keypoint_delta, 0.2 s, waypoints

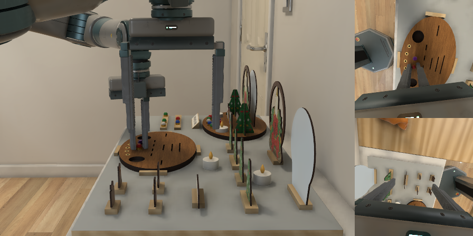R -9 167 644, -1 100 0, -100 -1 2, 128. L -99 300 942, 0 100 0, 97 0 24, 18. Camera 343, 0 24 97, 100 2 0

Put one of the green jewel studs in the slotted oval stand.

R500500500 L500499500509499502490499497
